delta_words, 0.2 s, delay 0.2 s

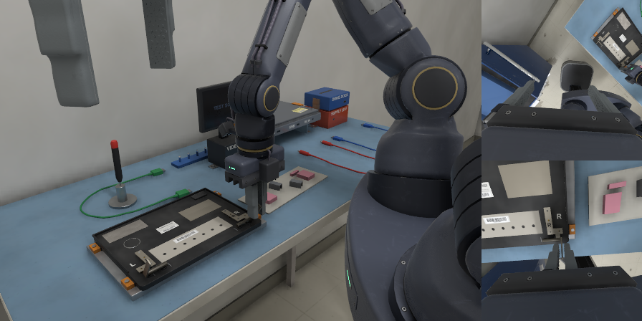R 21 381 627, 1 100 -1, 73 0 68, 10. L -81 44 269, 0 100 0, 21 0 98, 110. Base. Camera 435, -1 40 92, 100 2 0

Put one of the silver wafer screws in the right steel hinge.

R right 1 down 1 tipaway 0 open 15 L right 0 tipaway 0 B500500500
